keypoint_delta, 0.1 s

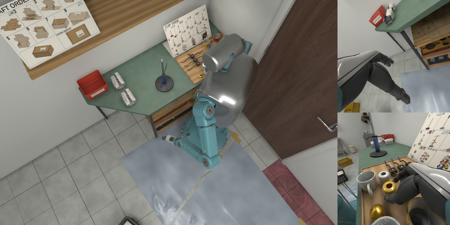R 303 1760 1148, -15 71 -69, -98 0 21, 21, tips 15 21 124, 15 71 126, 7 44 66. L -40 1785 449, 0 100 0, 89 0 -46, 96, tips 15 12 123, 21 -106 124, 4 -106 125. Base. Camera 2586, -3 93 36, 100 3 0

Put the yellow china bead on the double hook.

R500481500485500503515501497t501507499i501493499m500500499 Li500500500m500500500 B500500500
